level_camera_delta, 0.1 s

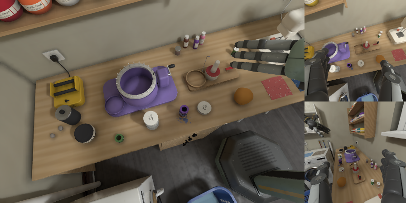R 713 371 522, -100 7 3, 3 1 100, 126, tips 0 -75 145, 23 74 147, 0 74 147, -23 74 147. L 256 314 240, -16 73 66, 98 21 1, 126, tips 0 75 145, 23 -73 147, 0 -73 147, -23 -73 147. Camera 834, -7 92 39, 100 7 0

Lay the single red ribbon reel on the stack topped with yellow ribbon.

R500500500 L488521514500500500489t500491500i500509500m500509500r500509500
